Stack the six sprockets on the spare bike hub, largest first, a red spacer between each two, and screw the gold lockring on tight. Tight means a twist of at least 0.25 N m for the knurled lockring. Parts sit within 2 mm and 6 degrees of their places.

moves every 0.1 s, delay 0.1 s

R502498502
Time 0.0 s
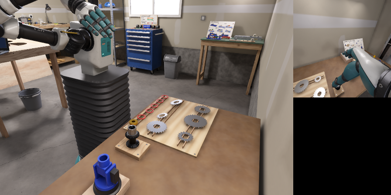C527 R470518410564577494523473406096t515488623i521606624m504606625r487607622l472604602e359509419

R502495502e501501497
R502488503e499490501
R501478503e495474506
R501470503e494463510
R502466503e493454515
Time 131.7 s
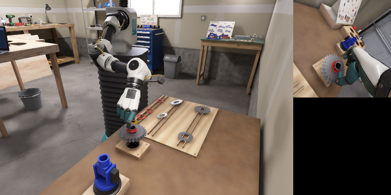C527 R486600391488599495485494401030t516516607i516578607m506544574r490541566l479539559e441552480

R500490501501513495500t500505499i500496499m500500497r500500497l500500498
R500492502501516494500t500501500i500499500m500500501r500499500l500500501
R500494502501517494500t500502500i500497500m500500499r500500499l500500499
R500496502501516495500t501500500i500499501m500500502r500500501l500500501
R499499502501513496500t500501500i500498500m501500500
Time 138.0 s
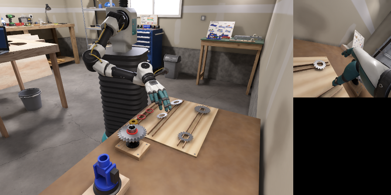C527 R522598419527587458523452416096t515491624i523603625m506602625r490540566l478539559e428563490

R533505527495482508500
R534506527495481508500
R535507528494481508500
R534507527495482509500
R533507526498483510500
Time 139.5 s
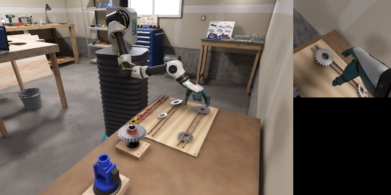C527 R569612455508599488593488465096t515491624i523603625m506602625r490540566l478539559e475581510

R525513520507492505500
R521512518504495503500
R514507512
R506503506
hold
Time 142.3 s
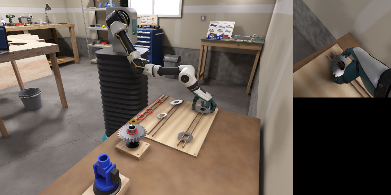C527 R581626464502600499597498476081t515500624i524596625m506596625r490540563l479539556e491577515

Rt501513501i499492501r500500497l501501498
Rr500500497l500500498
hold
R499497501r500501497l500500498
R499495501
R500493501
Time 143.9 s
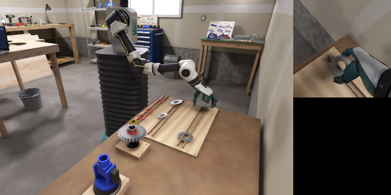C527 R581618464502600499597498476079t515501625i524596625m506593625r490542556l478542551e491576514

hold
hold
R490494494499502499500
R481489487498505498500
R473486481495509496500
R471485481492512494500t502513500i498491501r500501500
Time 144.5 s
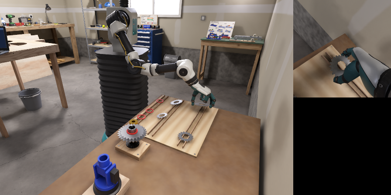C527 R576616460503600497596496472079t515501625i524596625m506593625r490542556l478542551e487578512

R471486482491515493500
R472486482491516492500
R474488484491517491500t501511501i499493501
R474489484491516490500t500508501i499494501m501499500
R475489485492516489500t500506501i499495501m501500500r500500501l500500501
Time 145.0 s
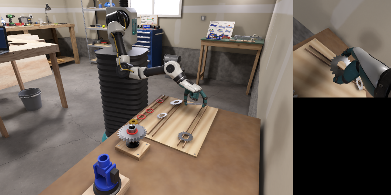C527 R563610451513597481584479451079t516500624i523596625m506593625r490543556l478542551e470583510

R476489484493516489500t500505500m501501500r500499502l501499502
R477490485493517489500t500509501i499493501m500499500
R476490485494517489500t500512501i499491501m500496500r500499500
R477490485495517489500t500513501r500501499l500501499
R476490484497517488500i500491501r500501498
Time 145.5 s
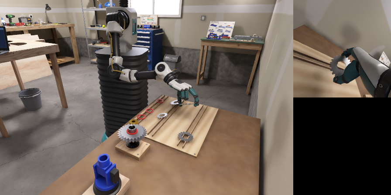C527 R552605442523591465563459434079t516500624i523596625m506593625r490542558l479541552e456585510

R476491484499518489500
R476491483502518490500
R477490483504518491500
R476491482505518492500
R477491483505519492500
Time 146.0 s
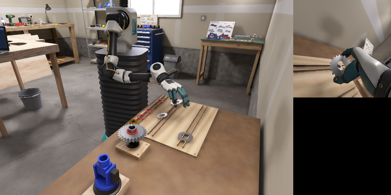C527 R540601432527587459530452418079t516500624i524596625m507593625r490543556l478542551e446582505

R476492483505519491500
R477492483505519491500
R476493483505518491500
R477492483505518491500
R477493483505518491500
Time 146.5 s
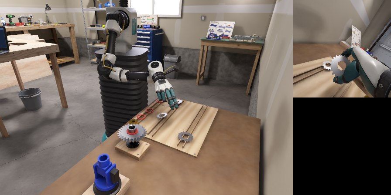C527 R530599425528586458499457410079t515500624i524596625m507593625r490543556l478542551e444579501

R477493483505519491500
R477494483505519492500
R477494483505518492500
R477495483506518492500
R478495483508517494500
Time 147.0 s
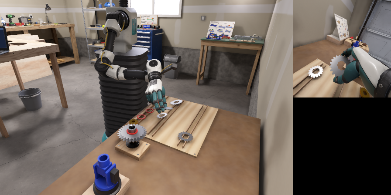C527 R519596416528586457466467412079t515500624i524596625m507593625r490543556l478542551e442573495

R478495483510517496500
R479495483512517498500
R479496483512517499500
R480497483513517500500
R479498483513517500500
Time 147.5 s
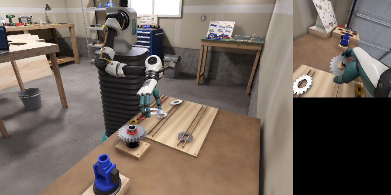C527 R508596407522591466440485421079t515500624i524596625m507593625r490543556l478542551e444566489

R479499483513517501500
R478499482512516502500
R478501482512516503500
R477502481511516504500
R478504482510515504500
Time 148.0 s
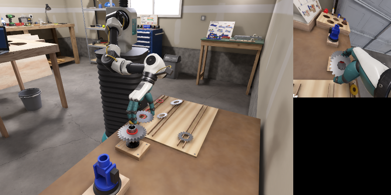C527 R497597398513597481421499439079t515500624i524596625m507593625r490543556l478542551e456562485

R479505484509513503500
R480505486506509503500
R483505489503505502500
R489503494
R494500499
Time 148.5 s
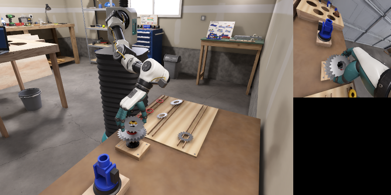C527 R488601391506599492412502453079t515500624i524596625m507593625r490543556l478542551e473553482

hold
hold
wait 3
R498497503
hold
hold
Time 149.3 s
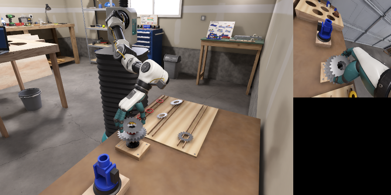C527 R487601391506599491412501453079t515500624i524596625m507593625r490543556l478542551e473553482

hold
R499500503497500498500
R499503503494500496500
R499504503494500497500
R499503502
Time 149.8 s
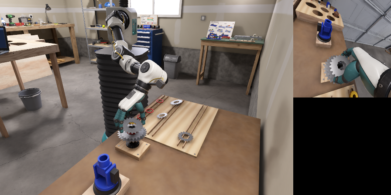C527 R487602391508599488412501453079t515500624i524596625m507593625r490543556l478542551e469555483

R500502502
hold
R499500503
R498498504
hold
